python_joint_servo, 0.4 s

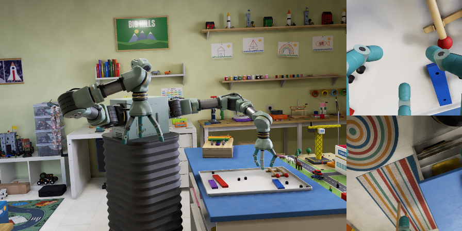R joints 111 51 -84 106 -122 136 96, 444 -275 331, 0 0 -100, 0 100 0, 142, tips 0 -82 147, 71 41 147, -71 41 147. L joints 101 62 -120 86 -108 83 54, 492 461 76, 0 1 -100, 57 82 1, 62, tips 0 39 146, 34 -19 147, -34 -19 146. Torso joints 362. Base. Camera 1502 -975 557, -77 63 -11, 64 77 -5
right.servo_j([1.935, 0.894, -1.474, 1.842, -2.134, 2.379, 1.684])
right.gripper.move(0.142)
right.move_thumb(0.000, -0.082, 0.147)
right.move_index(0.071, 0.041, 0.147)
right.move_middle(-0.071, 0.041, 0.147)
left.servo_j([1.762, 1.085, -2.100, 1.506, -1.878, 1.447, 0.934])
left.gripper.move(0.062)
left.move_thumb(0.000, 0.039, 0.146)
left.move_index(0.034, -0.019, 0.147)
left.move_middle(-0.034, -0.019, 0.146)
torso.move(0.362)
base.move(0.000, 0.000, 0.000)

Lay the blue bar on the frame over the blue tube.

right.servo_j([1.935, 0.895, -1.473, 1.843, -2.134, 2.379, 1.685])
left.servo_j([1.621, 0.757, -2.027, 1.069, -1.738, 1.446, 0.669])
left.move_index(0.034, -0.019, 0.146)
